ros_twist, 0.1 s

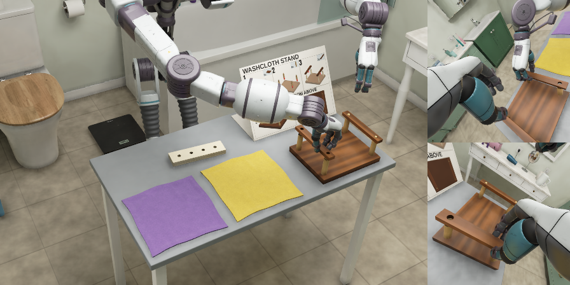R 664 406 935, -4 0 -100, -19 98 1, 22, tips 22 33 154, 33 76 155, 8 76 155. L 575 569 1121, 0 0 -100, -93 37 0, 40, tips 21 -28 153, 34 -88 155, 9 -88 154. Base. Camera 1981 -495 2221, -72 26 -64, 32 95 2

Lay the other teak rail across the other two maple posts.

right_twist: {linear: {x: 0.000, y: -0.003, z: -0.028}, angular: {x: 0.00, y: 0.00, z: 0.00}}
right_gripper: {position: 0.007}
right_thumb: {thumb_x: 0.000, thumb_y: 0.000, thumb_z: 0.000}
right_index: {index_x: 0.000, index_y: 0.000, index_z: 0.000}
right_middle: {middle_x: 0.000, middle_y: 0.000, middle_z: 0.000}
left_twist: {linear: {x: 0.000, y: 0.000, z: 0.000}, angular: {x: 0.00, y: 0.00, z: 0.00}}
left_gripper: {position: 0.040}
left_thumb: {thumb_x: 0.000, thumb_y: 0.000, thumb_z: 0.000}
left_index: {index_x: 0.000, index_y: 0.000, index_z: 0.000}
left_middle: {middle_x: 0.000, middle_y: 0.000, middle_z: 0.000}
cmd_vel: {linear: {x: 0.000, y: 0.000}, angular: {z: 0.00}}
